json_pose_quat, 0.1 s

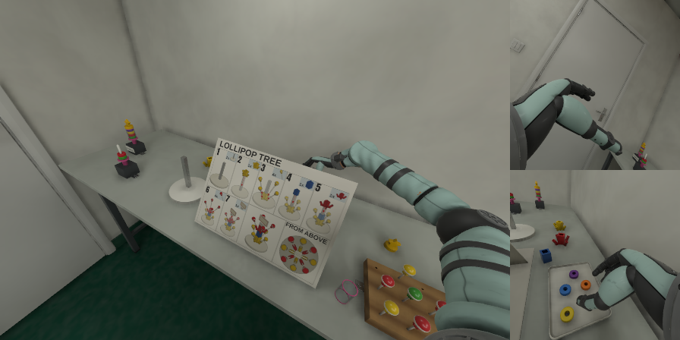R 584 -462 125, 4 55 -83, 100 -5 1, 28, tips 13 12 104, 12 67 105, 5 37 62. L 258 484 300, 88 -48 0, -44 -80 -41, 81, tips 13 10 103, 18 -89 104, 3 -89 105. Base. Head -24 24. Camera 191 -39 508, 73 -37 -58, -40 -91 9
{"right": {"position": [0.584, -0.462, 0.125], "rotation": [0.196, -0.694, -0.660, -0.211], "gripper": 0.028, "thumb": [0.013, 0.012, 0.104], "index": [0.012, 0.067, 0.105], "middle": [0.005, 0.037, 0.062]}, "left": {"position": [0.258, 0.484, 0.300], "rotation": [0.030, 0.633, -0.315, 0.707], "gripper": 0.081, "thumb": [0.013, 0.010, 0.103], "index": [0.018, -0.089, 0.104], "middle": [0.003, -0.089, 0.105]}, "base": [0.000, 0.000, 0.000], "head": [-0.420, 0.418]}

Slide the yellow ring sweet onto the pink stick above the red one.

{"right": {"position": [0.570, -0.464, 0.085], "index": [0.012, 0.066, 0.105]}, "left": {"position": [0.258, 0.485, 0.300], "rotation": [0.030, 0.633, -0.314, 0.707]}}
